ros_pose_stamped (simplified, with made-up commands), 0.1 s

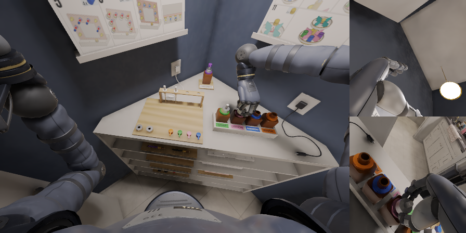R 470 -322 992, 1 -1 -100, -99 -17 -1, 25, tips 14 25 124, 23 66 125, 7 65 125, -10 43 56, -22 42 51. L 344 219 1435, 32 -63 70, 20 -68 -71, 96, tips 15 12 123, 21 -106 124, 4 -106 125, -13 -107 122, -28 -104 102. Camera 126 -3 1393, 62 -3 -78, -4 -100 0
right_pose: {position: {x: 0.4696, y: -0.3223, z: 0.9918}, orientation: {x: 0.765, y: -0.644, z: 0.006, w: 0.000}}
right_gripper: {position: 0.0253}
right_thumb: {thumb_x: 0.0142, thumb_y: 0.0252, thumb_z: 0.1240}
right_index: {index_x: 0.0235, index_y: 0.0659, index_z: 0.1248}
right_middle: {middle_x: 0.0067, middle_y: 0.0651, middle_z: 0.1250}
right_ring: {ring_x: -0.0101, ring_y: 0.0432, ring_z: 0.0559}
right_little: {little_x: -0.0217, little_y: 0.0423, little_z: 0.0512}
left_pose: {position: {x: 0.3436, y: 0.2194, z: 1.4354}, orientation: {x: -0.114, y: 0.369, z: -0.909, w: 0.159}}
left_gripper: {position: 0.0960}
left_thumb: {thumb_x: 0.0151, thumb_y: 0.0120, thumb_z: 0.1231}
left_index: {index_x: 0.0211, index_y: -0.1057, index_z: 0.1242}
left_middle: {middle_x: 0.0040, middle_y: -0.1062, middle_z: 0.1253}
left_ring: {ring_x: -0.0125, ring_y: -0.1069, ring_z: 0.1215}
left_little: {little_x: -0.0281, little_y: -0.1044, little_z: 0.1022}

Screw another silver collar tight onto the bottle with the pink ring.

right_pose: {position: {x: 0.4708, y: -0.3232, z: 0.9906}, orientation: {x: 0.662, y: -0.750, z: 0.003, w: -0.002}}
right_gripper: {position: 0.0105}
right_thumb: {thumb_x: 0.0152, thumb_y: 0.0312, thumb_z: 0.1230}
right_index: {index_x: 0.0235, index_y: 0.0628, index_z: 0.1238}
right_middle: {middle_x: 0.0067, middle_y: 0.0621, middle_z: 0.1240}
right_ring: {ring_x: -0.0102, ring_y: 0.0435, ring_z: 0.0557}
right_little: {little_x: -0.0211, little_y: 0.0414, little_z: 0.0520}
left_pose: {position: {x: 0.3438, y: 0.2189, z: 1.4353}, orientation: {x: -0.114, y: 0.369, z: -0.909, w: 0.159}}
